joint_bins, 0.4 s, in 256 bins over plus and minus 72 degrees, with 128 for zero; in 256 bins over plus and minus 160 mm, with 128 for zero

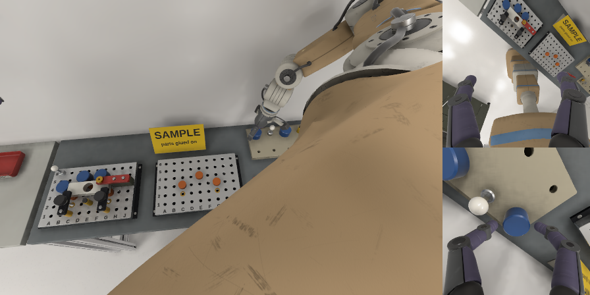R joints 50 74 -105 95 -28 -17 11, 256 -490 48, 15 0 -99, -4 100 0, 58, tips 0 -38 146, 0 37 146. L joints 147 -9 -136 74 -49 68 -94, 403 76 527, 0 0 -100, 0 -100 0, 126, tips 0 75 146, 0 -74 147. Torso joints 670. Base. Head -49 60. Camera 59 -54 722, 33 -37 -87, -75 -66 0

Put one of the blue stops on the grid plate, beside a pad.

127 127 128 126 129 128 128 100 128 132 128 128 124 128 128 128 128 128 128 128 128 255 128 128 128 128 128 128 128 128 128 128 128 128
